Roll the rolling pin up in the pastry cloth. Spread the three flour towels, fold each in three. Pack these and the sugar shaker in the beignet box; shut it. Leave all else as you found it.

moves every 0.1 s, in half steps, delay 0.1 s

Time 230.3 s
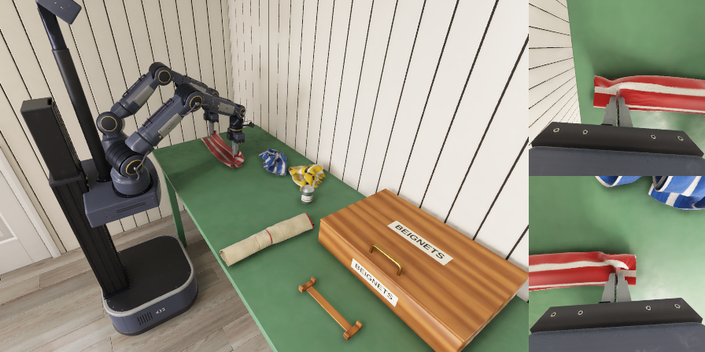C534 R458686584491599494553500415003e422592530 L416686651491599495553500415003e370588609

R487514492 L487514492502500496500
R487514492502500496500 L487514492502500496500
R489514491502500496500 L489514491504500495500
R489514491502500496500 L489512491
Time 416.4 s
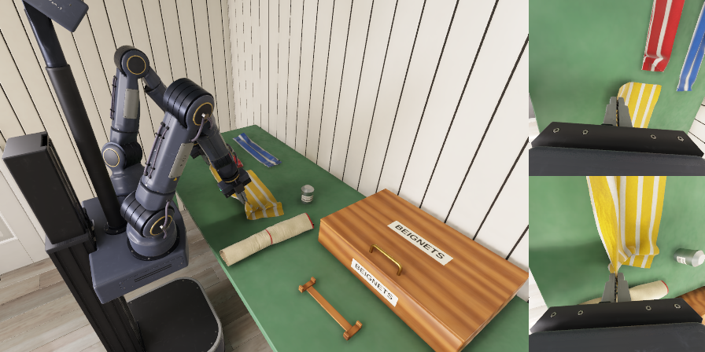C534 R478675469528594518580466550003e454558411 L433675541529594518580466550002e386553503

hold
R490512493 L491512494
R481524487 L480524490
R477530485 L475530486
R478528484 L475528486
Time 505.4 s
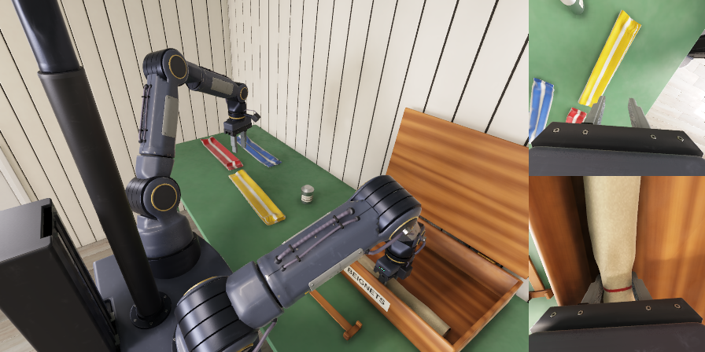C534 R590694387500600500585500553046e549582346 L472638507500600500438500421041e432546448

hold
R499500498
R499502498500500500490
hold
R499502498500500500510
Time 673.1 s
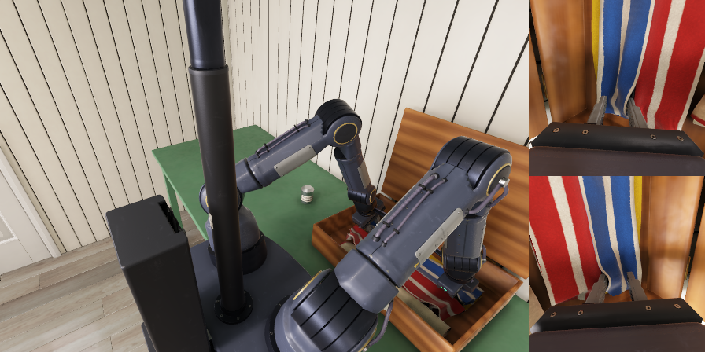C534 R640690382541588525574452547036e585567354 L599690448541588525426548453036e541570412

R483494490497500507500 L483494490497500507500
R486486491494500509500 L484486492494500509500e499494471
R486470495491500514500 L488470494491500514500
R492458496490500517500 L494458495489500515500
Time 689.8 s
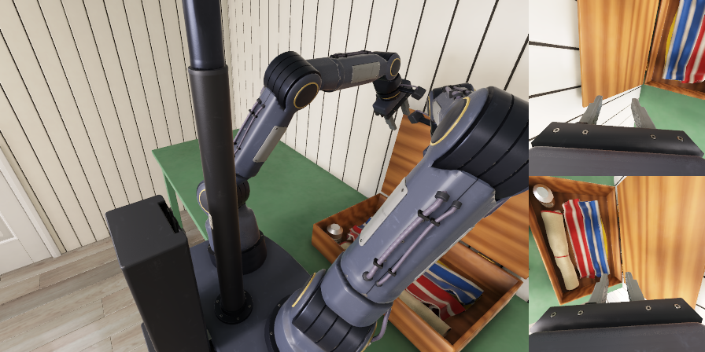C534 R613600402541588525575452546030e557536317 L606589464553578534434563459052e512542396

R492470520 L540486525
R499484513 L536500523
R499486513502498499500 L534502523
R497488510 L524500517500500497500
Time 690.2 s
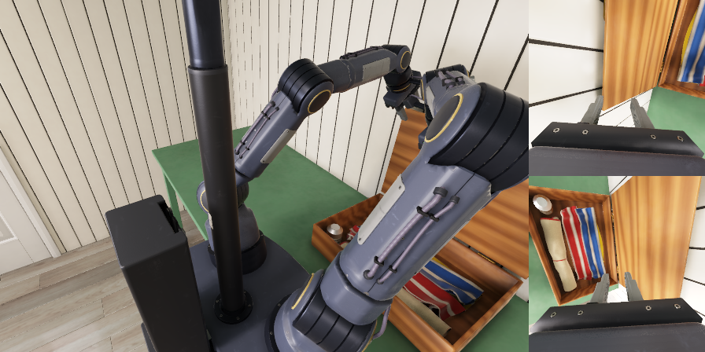C534 R611594407542587526574451546027e556536319 L615585469556575535436566461049e520546401

R498494504 L510500507
hold
hold
hold
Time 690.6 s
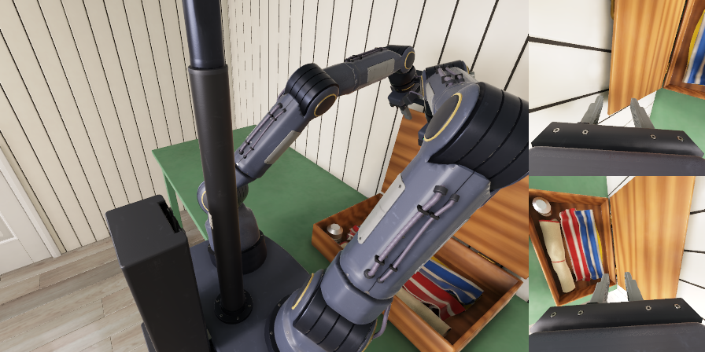C534 R611592408542587527573450546027e557536320 L619585472557574535437567461049e523549404

hold
L502506503
L510514507
L514520509
L514520509
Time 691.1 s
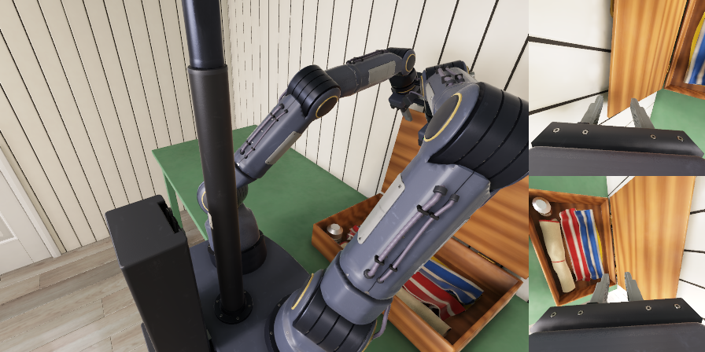C534 R611592408542587527573450546027e557536320 L621588473557574535437567461049e525551405

L511518509
L513518508
L513518508
L511518509
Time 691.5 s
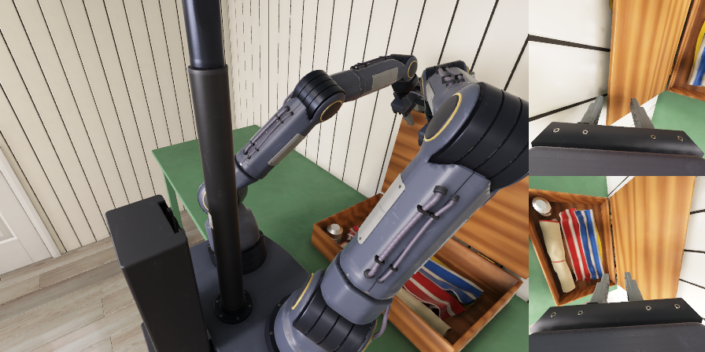C534 R611592408542587527573450546027e557536320 L625593475557574535437567461049e528554408

L505510506
hold
L495496496
L491498494
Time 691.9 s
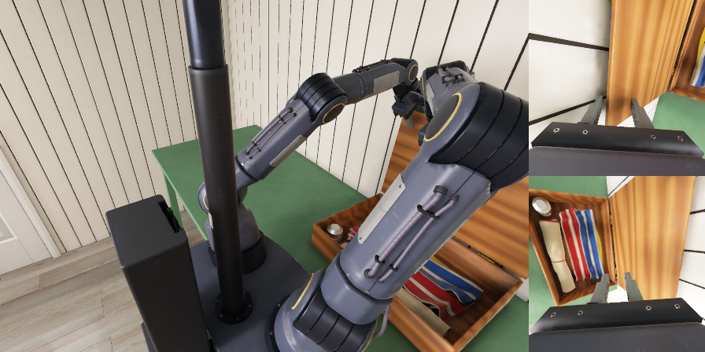C534 R611592408542587527573450546027e557536320 L626594476557574535437567461049e529555408

L487498492
L484498492
L483498490
L483500490
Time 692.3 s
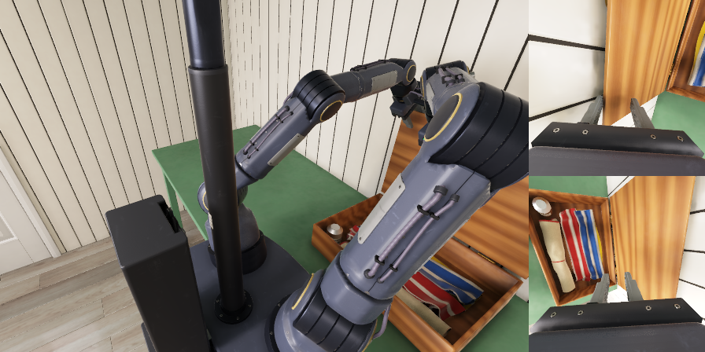C534 R611592408542587527573450546027e557536320 L623594475557574536437567461050e527553407

L482500488e494494485
L479500488
L478502486
L478502486
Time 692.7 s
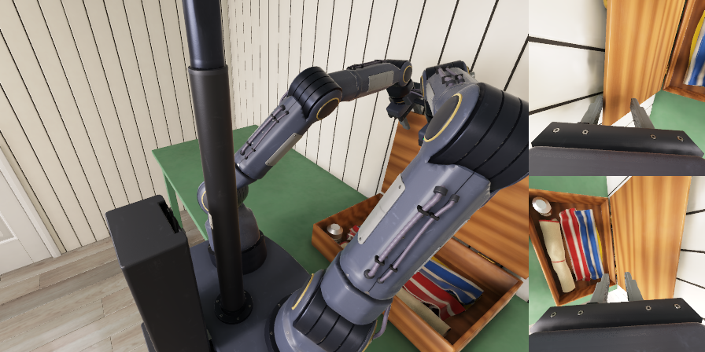C534 R611592408542587527573450546027e557536320 L620594472557574536437567461050e525550403

L475502486
L473504483
L470504482
L469506481
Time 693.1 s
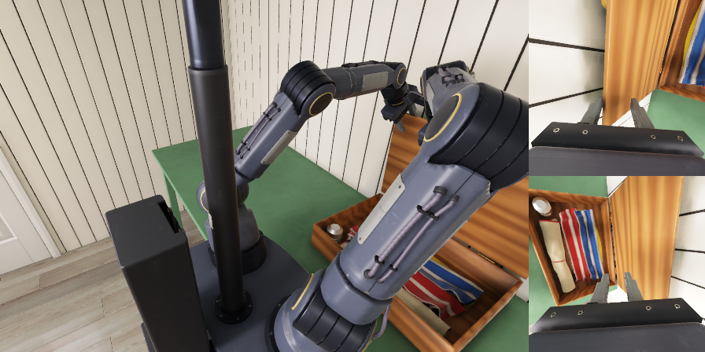C534 R611592408542587527573450546027e557536320 L614595469557574536437567461049e519546399

L466506480
L466508480
L469508481
L469508481e480490480
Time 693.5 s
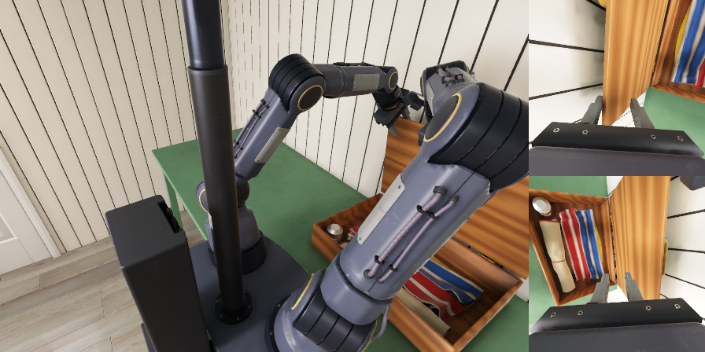C534 R611592408542587527573450546027e557536320 L608597465557574536437567461049e514543396

L469508481
L469510481
L467512482
L469512481
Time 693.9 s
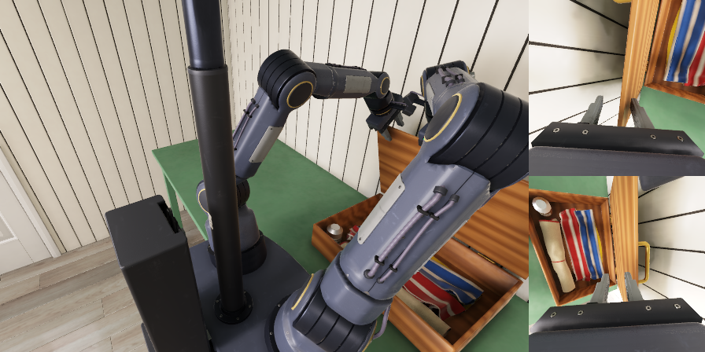C534 R611592408542587527573450546027e557536320 L601600460557574536437567461049e507540392

L469514481
L470514482
L471514484
L475512486
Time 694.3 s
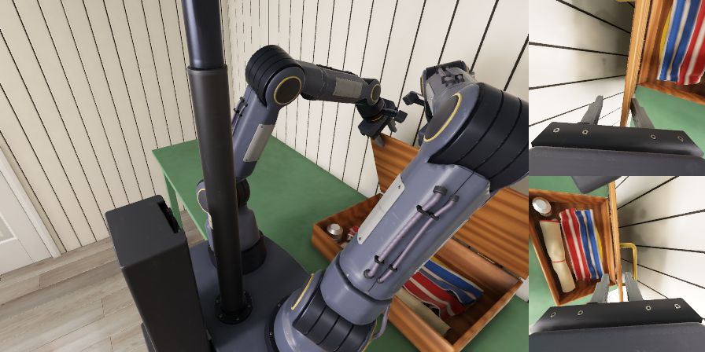C534 R611592408542587527573450546027e557536320 L595603457557574536437567461049e503538390

L478512486
L478512486
L481512487
L483510490
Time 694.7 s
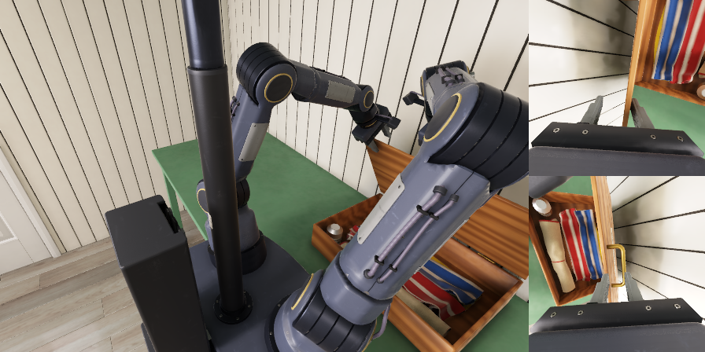C534 R611592408542587527573450546027e557536320 L591606454557574536437567461049e499536389

L486508491
L487506492
L491504494
L493502497
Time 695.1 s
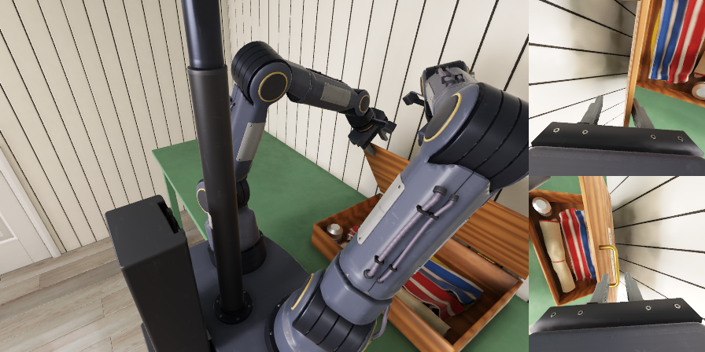C534 R611592408542587527573450546027e557536320 L588608452557574535437567461050e496536388

hold
hold
R502510503
R507520507
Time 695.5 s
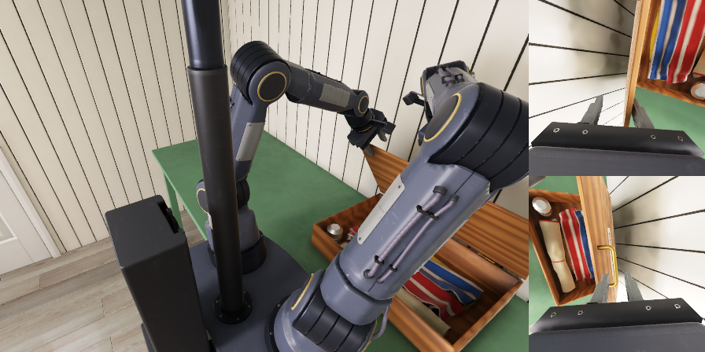C534 R612593409542587527573450546027e557536321 L588608452557574535437567461050e496536388

R510524507
R510524507
R509524506
R510524507
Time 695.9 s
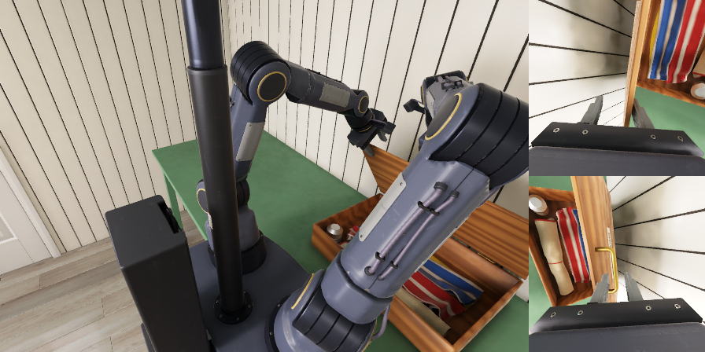C534 R614598410542587527573450546027e558537323 L588608452557574535437567461050e496536388

R510524507
R510524507
R509524506
R509522506
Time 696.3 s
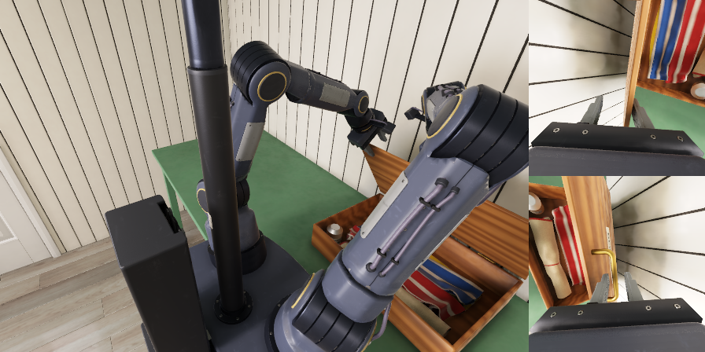C534 R617603412542587527573450546027e561538325 L588608452557574535437567461050e496536388

R505514504
R500504500
hold
hold
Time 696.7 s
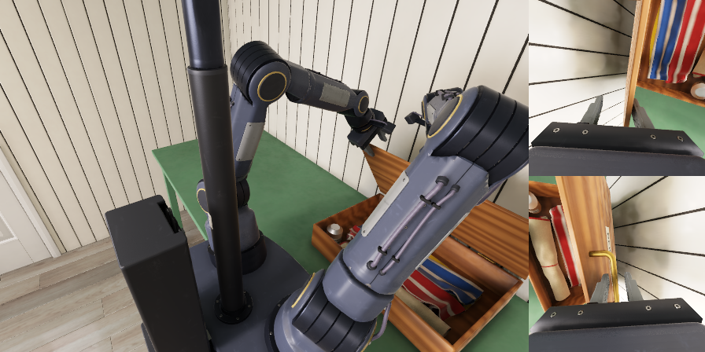C534 R618606413542587527573450546027e562539327 L588608452557574535437567461050e496536388

R497498500500500500473
hold
hold
hold
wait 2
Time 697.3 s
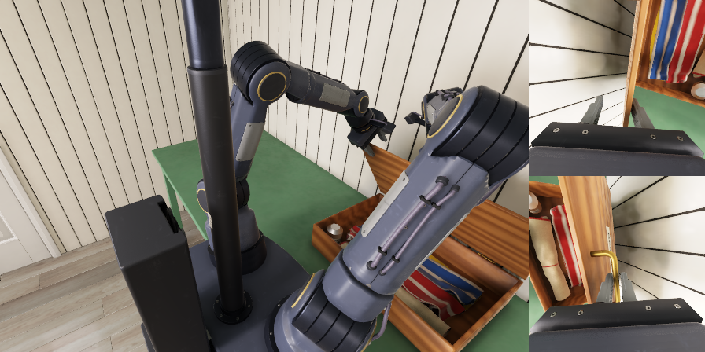C534 R618606413542587527573450546010e562539327 L588608452557574535437567461049e496536388

hold
hold
L488492497
L476484495e483498487
L474480494e479496488
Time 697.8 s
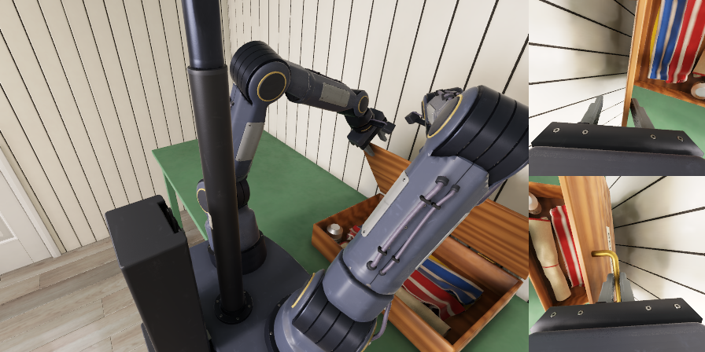C534 R618606413542587527574450546010e562539327 L586607452557574535437567461049e494535387

L474482494
L475482496
L472480498
L466480507
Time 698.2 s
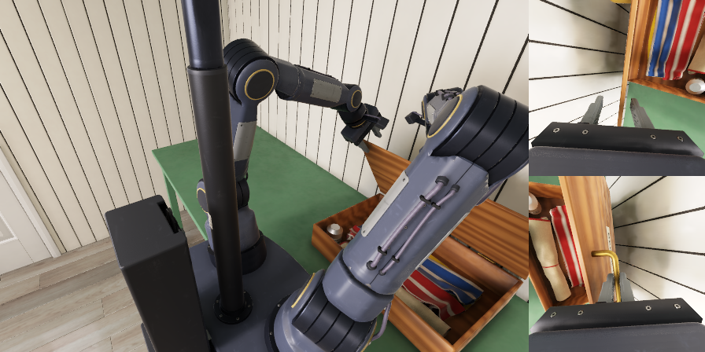C534 R618606413542587527574450545010e562539327 L582604451557574535437567461049e489534385

L460478519
L454476526
L454478526
L456478524
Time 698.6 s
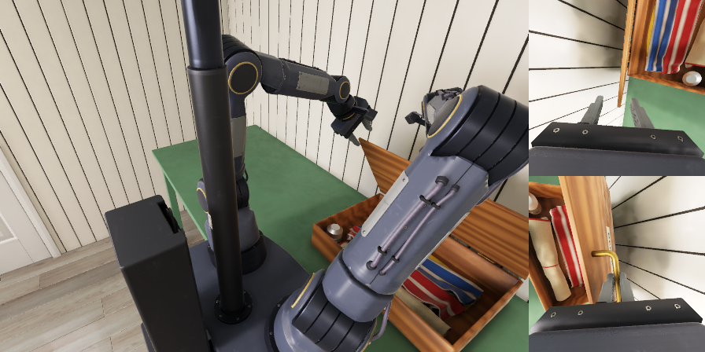C534 R618606413542587527574450545010e562539327 L573598455557574535437567461049e479532388

L454480526
L450492533497500507500e477496516
L448504540493500510500e488498524
L447508543494500512500e489498530
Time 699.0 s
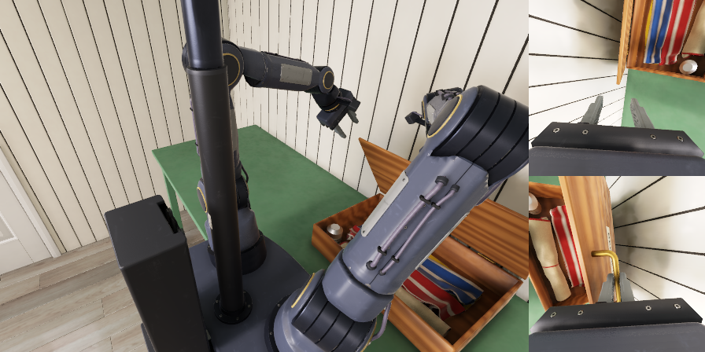C534 R618606413542587527574450545010e562539327 L564596461556575535436566460049e474531391

L444510543494500512500
L444510543493498510500
L444510543494498512500
L446508541494500512500
